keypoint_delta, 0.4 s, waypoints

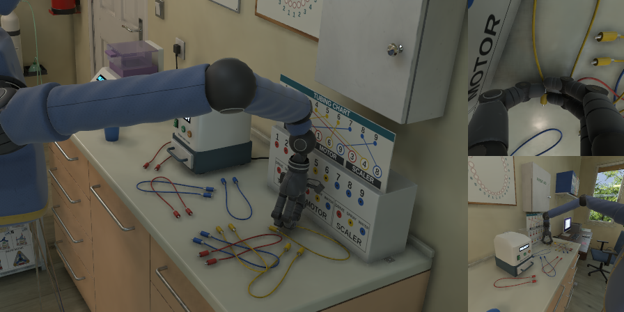R 213 997 1615, -6 99 -8, -55 -10 -83, 0, tips 0 -13 159, 15 5 158, -15 12 161. Base. Camera 1909, 2 44 90, 100 -5 0

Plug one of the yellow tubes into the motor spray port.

R498446498500499501499499502t500515491i500492495m500484492 B500500500
